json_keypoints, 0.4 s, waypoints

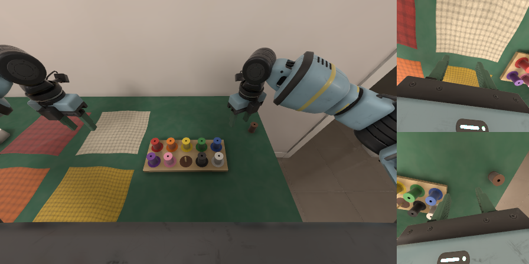R 546 -156 106, 1 1 -100, 43 -90 -1, 55. L 494 400 131, 0 1 -100, -3 -100 -1, 59. Base. Head 0 52. Camera 198 0 479, 62 0 -79, 0 -100 0
{"right": {"points": [545.1, -156.9, 225.5, 529.6, -122.1, 105.8, 561.8, -189.5, 105.3]}, "left": {"points": [494.5, 399.5, 250.7, 493.4, 360.6, 130.5, 495.6, 439.7, 130.9]}, "base": [0.0, 0.0, 0.000], "head": [0.001, 0.906]}

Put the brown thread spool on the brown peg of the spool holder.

{"right": {"points": [574.2, -225.1, 219.0, 561.3, -187.1, 99.1, 588.4, -262.1, 98.9]}, "left": {"points": [494.6, 399.5, 250.6, 493.4, 360.7, 130.4, 495.6, 439.7, 130.9]}, "base": [-0.2, 0.0, 0.000]}
